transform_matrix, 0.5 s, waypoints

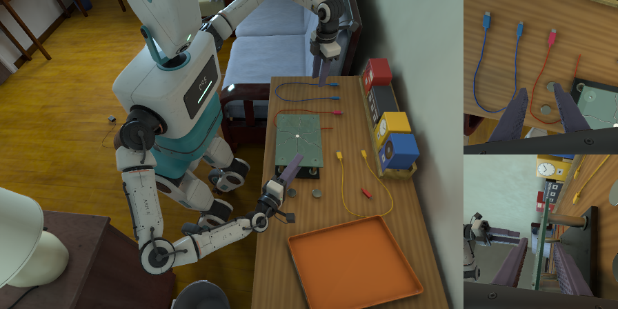R 464 -16 89, 26 97 0, 0 0 -100, 44. L 453 318 178, 1 0 -100, 59 -81 0, 44. Base. Camera 524 -527 861, -31 50 -81, 92 37 -12
right matrix: 0.965 0.000 0.262 0.464 -0.262 0.001 0.965 -0.016 0.000 -1.000 0.001 0.089; gripper: 0.044
left matrix: 0.811 0.586 0.006 0.453 0.586 -0.811 -0.002 0.318 0.004 0.004 -1.000 0.178; gripper: 0.044
base: 0.000 0.000 0.000

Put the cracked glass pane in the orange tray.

right matrix: 0.964 0.000 0.265 0.468 -0.265 -0.002 0.964 -0.005 0.000 -1.000 -0.002 0.088; gripper: 0.004
left matrix: 0.810 0.587 0.005 0.453 0.587 -0.810 -0.002 0.318 0.003 0.005 -1.000 0.178
